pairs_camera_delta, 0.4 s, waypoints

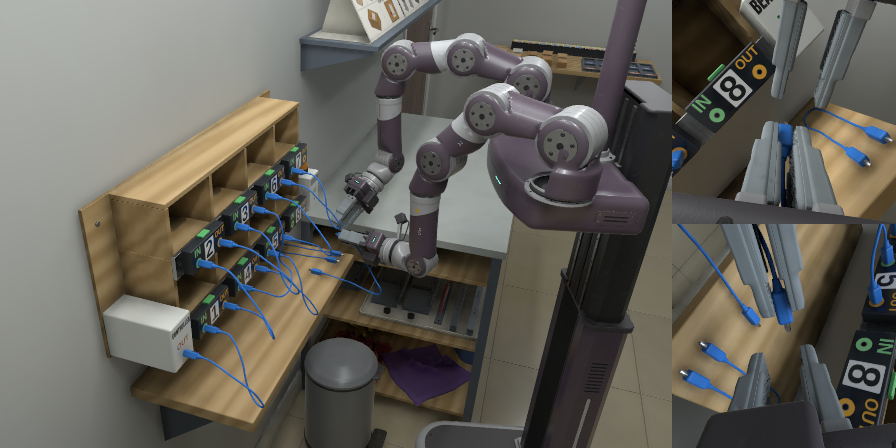R 10 -4 1613, -62 77 -19, -43 -52 -74, 28. L 26 35 1569, -80 -24 55, 40 49 78, 12. Base. Camera 902, 3 -87 -48

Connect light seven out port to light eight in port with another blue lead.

R: position x=+4 y=-10 z=+23 rotation rx=-7.7 ry=+41.7 rz=+4.1 | L: position x=-37 y=+45 z=-65 rotation rx=+13.1 ry=+8.2 rz=-10.9 grip=-12
